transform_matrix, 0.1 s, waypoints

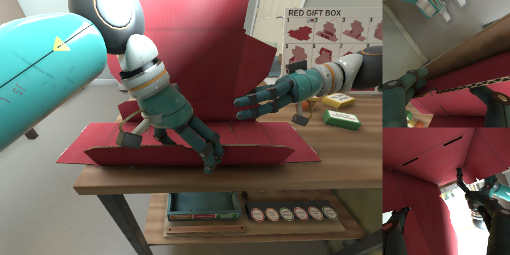R 481 -125 103, 9 95 -29, -94 18 30, 126, tips 0 -78 143, 12 69 147, -12 69 147. L 396 -21 33, -4 -38 -92, 62 72 -32, 71, tips 0 43 144, 12 -42 147, -12 -47 147. Base. Head -4 37. Camera 195 -6 255, 80 -6 -60, -7 -100 0
right matrix: -0.338 -0.937 0.089 0.481 -0.247 0.179 0.952 -0.125 -0.908 0.300 -0.292 0.103; gripper: 0.126; thumb: 0.000 -0.078 0.143; index: 0.012 0.069 0.147; middle: -0.012 0.069 0.147
left matrix: -0.783 0.621 -0.038 0.396 0.586 0.716 -0.379 -0.021 -0.208 -0.319 -0.925 0.033; gripper: 0.071; thumb: 0.000 0.043 0.144; index: 0.012 -0.042 0.147; middle: -0.012 -0.047 0.147
base: 0.000 0.000 0.000
head: -0.070 0.646

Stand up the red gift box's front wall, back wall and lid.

right matrix: -0.190 -0.979 0.069 0.460 -0.274 0.121 0.954 -0.125 -0.943 0.163 -0.291 0.096; thumb: 0.000 -0.079 0.143; index: 0.012 0.078 0.144; middle: -0.012 0.078 0.144
left matrix: -0.876 0.477 -0.072 0.395 0.461 0.783 -0.417 -0.025 -0.143 -0.398 -0.906 0.020; gripper: 0.072; thumb: 0.000 0.044 0.146; index: 0.012 -0.044 0.147; middle: -0.012 -0.045 0.147
head: -0.067 0.646
